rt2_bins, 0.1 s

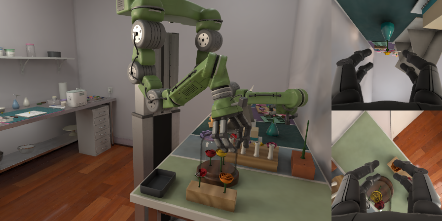R 529 -198 188, 37 0 -93, -21 -97 -8, 31, tips 18 -24 146, 18 23 147, -18 23 147, -18 -23 147. L 394 443 168, -49 73 -47, -83 -55 0, 69, tips 18 43 147, 18 -42 147, -18 -42 147, -18 43 147. Base. Camera 870 -761 437, -75 63 -22, 64 77 1

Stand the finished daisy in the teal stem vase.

0 128 128 128 128 128 128 191 128 128 128 128 128 128 128 128 128 128 128 128 129 127 133 125 126 128 113 128 128 128 128 128 128 128 128 128 128 128 128 128 128 128
